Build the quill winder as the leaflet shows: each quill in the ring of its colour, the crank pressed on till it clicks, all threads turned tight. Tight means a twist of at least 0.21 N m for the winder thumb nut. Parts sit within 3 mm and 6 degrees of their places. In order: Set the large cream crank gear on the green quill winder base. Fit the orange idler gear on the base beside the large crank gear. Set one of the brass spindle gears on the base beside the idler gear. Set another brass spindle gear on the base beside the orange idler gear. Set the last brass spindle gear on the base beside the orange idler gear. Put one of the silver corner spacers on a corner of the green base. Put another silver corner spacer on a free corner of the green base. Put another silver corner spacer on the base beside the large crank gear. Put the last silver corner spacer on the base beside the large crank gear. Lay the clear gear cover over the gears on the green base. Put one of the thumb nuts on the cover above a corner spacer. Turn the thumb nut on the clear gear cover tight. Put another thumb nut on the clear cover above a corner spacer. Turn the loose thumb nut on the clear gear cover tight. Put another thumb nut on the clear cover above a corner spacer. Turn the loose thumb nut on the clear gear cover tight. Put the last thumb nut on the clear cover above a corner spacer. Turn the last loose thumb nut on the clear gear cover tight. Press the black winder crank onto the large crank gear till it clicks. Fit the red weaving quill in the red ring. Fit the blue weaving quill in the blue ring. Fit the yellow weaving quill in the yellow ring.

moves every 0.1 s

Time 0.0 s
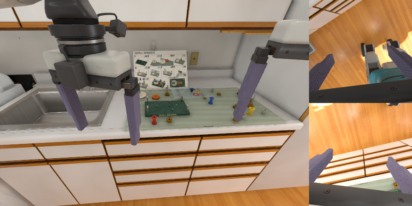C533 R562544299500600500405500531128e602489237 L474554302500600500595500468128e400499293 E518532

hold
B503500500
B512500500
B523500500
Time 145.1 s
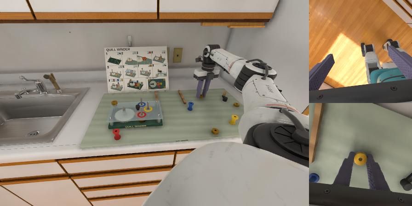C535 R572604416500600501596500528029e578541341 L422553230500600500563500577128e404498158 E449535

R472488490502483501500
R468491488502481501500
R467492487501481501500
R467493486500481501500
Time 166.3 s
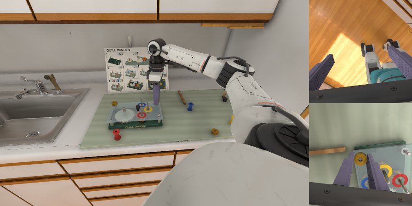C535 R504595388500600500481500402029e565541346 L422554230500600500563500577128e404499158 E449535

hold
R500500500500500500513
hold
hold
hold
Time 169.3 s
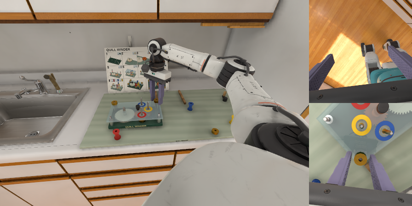C535 R504594388500600500421500561042e565540346 L422554230500600500563500577128e404498158 E449535

R500500500500448500500
R500500500500448500500
R500500500500449500500e501497500 Le500500500
R500500500500449500500
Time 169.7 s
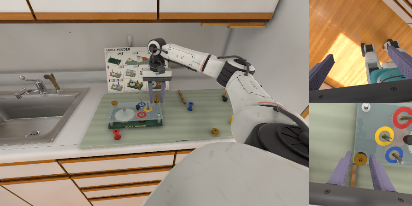C535 R504594388500600500401500487042e565540346 L422554230500600500563500577128e404498158 E449535

R500500500500448500500
R500500500500460500500
R500500500500481500500
hold
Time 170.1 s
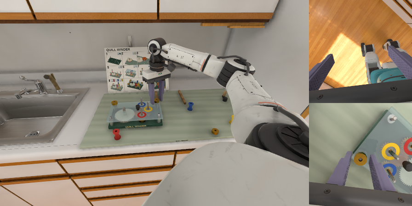C535 R504594388500600500417500443042e565540346 L422554230500600500563500577128e404498158 E449535

hold
R500500500500500500460
R500500500500500500460
R500500500500500500460
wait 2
R500500500500501500471
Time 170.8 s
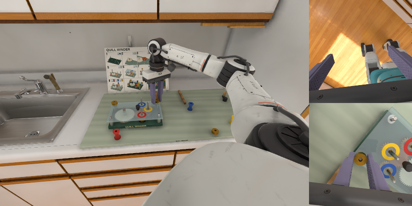C535 R504594388500600500418500443029e565540346 L422554230500600500563500577128e404498158 E449535

R500500500500504500500
R500500500500522500500
R500500500500541500500
R500500500500549500500
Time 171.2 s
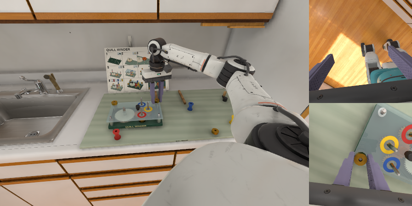C535 R504594388500600500404500473029e565540346 L422554230500600500563500577128e404498158 E449535

R500500500500551500500
R500500500500551500500
R500500500500551500500e500497500
R500500500500552500500 Le499501501
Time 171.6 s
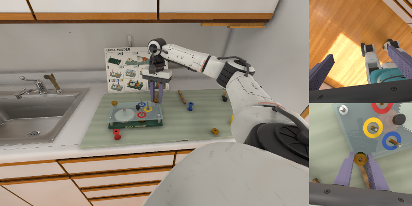C535 R504595388500600500412500548029e565541346 L422554230500600500563500577128e404498158 E449535

R500500500500552500500
R500500500500551500500e500499500
R500500500500551500500
R500500500500551500500
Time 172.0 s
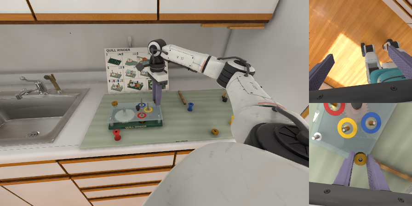C535 R504595388500600500472500596029e565541346 L422554231500600500563500577128e404499158 E449535

R500500500500551500500
R500500500500551500500
R500500500500552500500
R500500500500552500500
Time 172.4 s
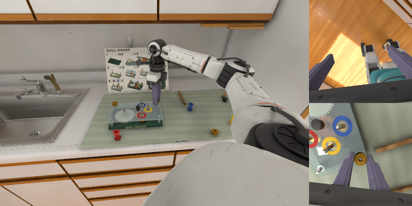C535 R504595388500600500547500588029e565542346 L422555230500600500563500577128e404499158 E449535

R500500500500551500500
R500500500500551500500e500497500 Le501500500
R500500500500551500500
R500500500500551500500
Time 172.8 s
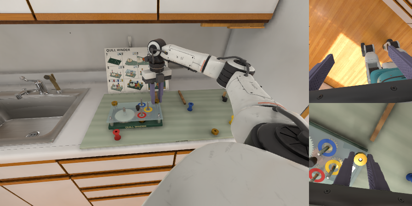C535 R504595388500600500596500530029e565541346 L422554230500600500563500577128e404499158 E449535

R500500500500552500500
R500500500500552500500
R500500500500551500500
R500500500500551500500
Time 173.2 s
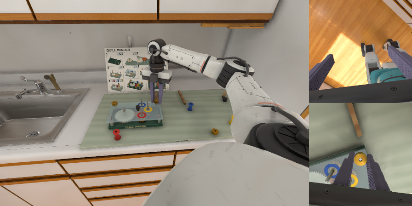C535 R504595388500600500589500454029e565541346 L422554230500600500563500577128e404499158 E449535

R500500500500551500500
R500500500500551500500e501497500 Le501500500
R500500500500552500500
R500500500500553500500
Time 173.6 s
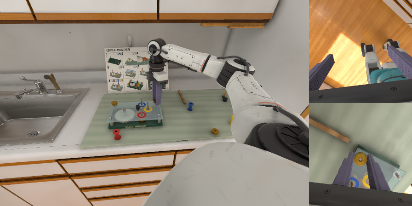C535 R504595388500600500540500409030e565540346 L422554230500600500563500577128e404498158 E449535

R500500500500548500500
R500500500500530500500
hold
hold
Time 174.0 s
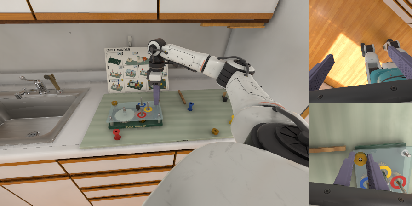C535 R504595388500600500486500401028e565541346 L422554230500600500563500577128e404498158 E449535

hold
R500500500500501500514
hold
hold
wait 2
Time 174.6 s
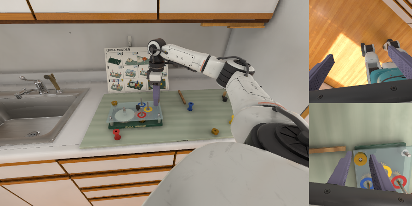C535 R504595388500600500485500401042e565541346 L422554230500600500563500577128e404498158 E449535

hold
R504497499500499500500
R512492497500496501500
R523494493500491502500
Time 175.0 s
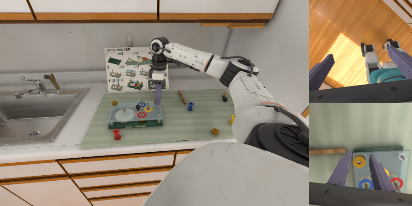C535 R508593387499600500490500401042e568540345 L422554230500600500563500577128e404498158 E449535

R535504489500486504500
R543512486500484504500
R544512482500483504500
R543509478499482504500
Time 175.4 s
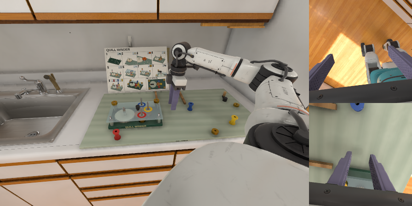C535 R526597379493600500515501401042e587540336 L422554230500600500563500577128e404498158 E449535

R542506475499483503500e541499468
R541504472499483502500e536500466
R541503470498483502500e533501464
R542502469499483501500
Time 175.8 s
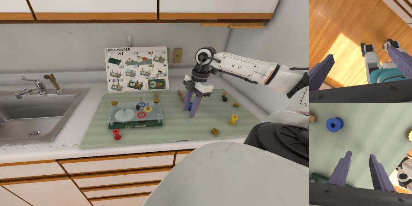C535 R544599367490599496540501408042e603540320 L422554230500600500563500577128e404498158 E449535

R541502468500483499500
R540501468501483496500
R540500467502483495500e519499460
R535500470503486495500e516501460
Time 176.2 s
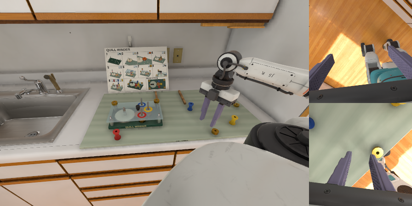C535 R562599352496600498562501421042e614539301 L422554231500600500563500577128e404498158 E449535

R526503476503489495500e511501468
R516504486502493496500
R507502494
R502501499
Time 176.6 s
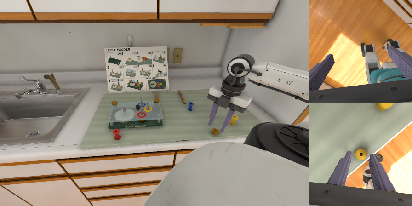C535 R568600347500600501568500427042e617539290 L422554231500600500563500577128e404498158 E449535

hold
hold
hold
R501510500
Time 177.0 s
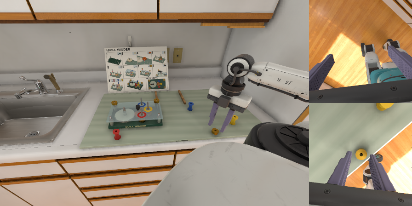C535 R568601347500600500568500427042e617539291 L422554230500600500563500577128e404498158 E449535

R501519500
R501518500
R501512500
R500506500
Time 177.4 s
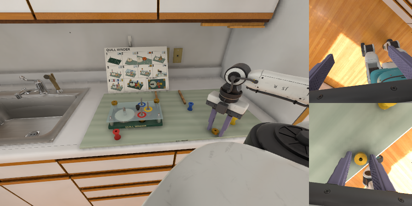C535 R568608347500600500568500427042e617539290 L422554230500600500563500577128e404498158 E449535

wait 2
R500500500500500500460
R500500500500500500460
R500500500500500500460
hold
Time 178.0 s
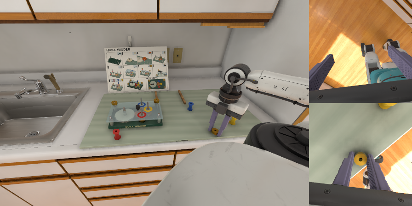C535 R568608347500600500568500427030e617539290 L422554230500600500563500577128e404498158 E449535

R500500500500500500490
R500500500500500500490
R499499499500499500490
R494493498500497500500
R487487497500493500500
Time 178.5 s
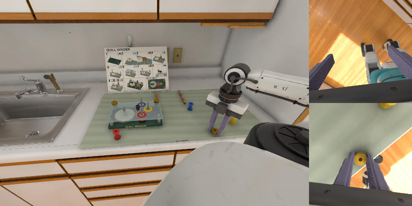C535 R568607347500600500569500427028e617539291 L422554230500600500563500577128e404498158 E449535

R478488494500488500500e496504514
R470493492500485500500
R467495493499483500500
R466495494499483501500
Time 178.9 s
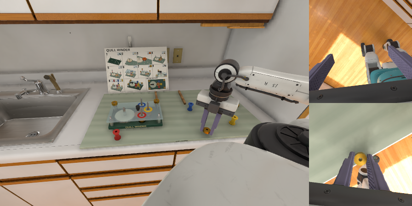C535 R555603344500600500583500445028e615540299 L422554231500600500563500577128e404498158 E449535

R465495496499483501500
R465494497499483501500
R465494498498483501500
R464493500498483501500
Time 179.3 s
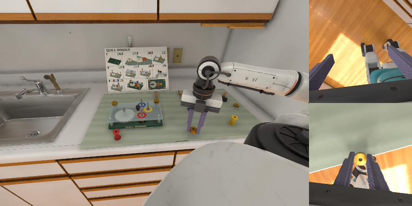C535 R540601343500600498595500468028e608539313 L422554230500600500563500577128e404498158 E449535

R464491503498483501500
R464490506499483501500
R464488510500483501500
R465486514501483500500
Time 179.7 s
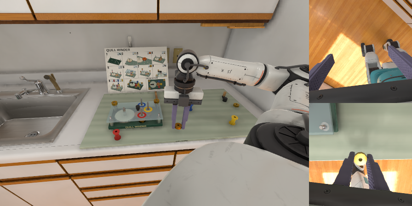C535 R524596345500600496600500494028e596540328 L422554230500600500563500577128e404498158 E449535

R465483520502483500500
R467482523503484501500
R473488521503487501500
R481495516502491500500
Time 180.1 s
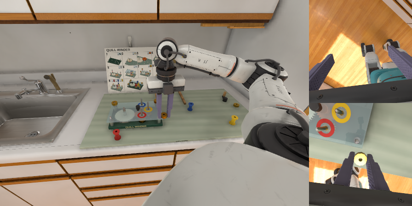C535 R510589354500600499598500518028e581540339 L422554230500600500563500577128e404498158 E449535

R490499509501495500500
R497501503
hold
R501501499
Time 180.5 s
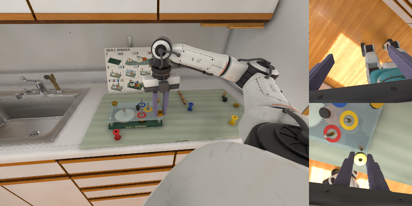C535 R507589357500600500597500522028e578540341 L422554230500600500563500577128e404498158 E449535

hold
hold
R498501509
R496502516
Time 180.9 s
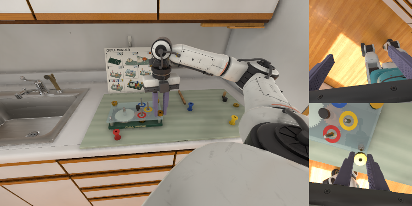C535 R507590358500600500597500522028e578540341 L422554231500600500563500577128e404498158 E449535

R497503512
R499503504
R500504500
R500506500
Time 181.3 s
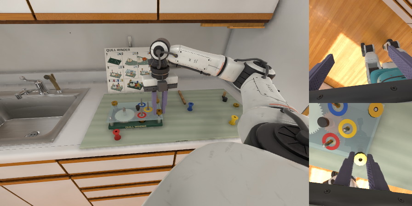C535 R506591361500600500597500522028e577541342 L422554230500600500563500577128e404498158 E449535

R500508500
R500508500
hold
hold
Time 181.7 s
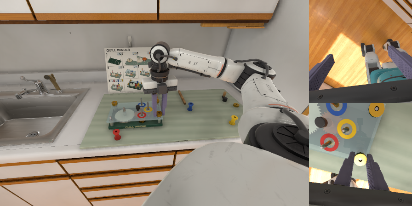C535 R506594361500600500597500522027e577541342 L422554231500600500563500577128e404498158 E449535

hold
R500502499500500501515
hold
R500502499500500500500
hold
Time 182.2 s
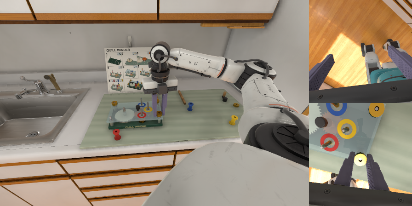C535 R506594361500600500597500522032e577541341 L422554230500600500563500577128e404498158 E449535

R500502500
hold
R501500500500488500500
R500499500500468500500
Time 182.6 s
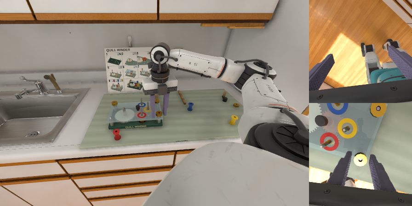C535 R506594361500600500596500529042e577541341 L422554230500600500563500577128e404498158 E449535

R500499500500454500500
R500500500500449500500
R500501500500448500500
R500500500500448500500
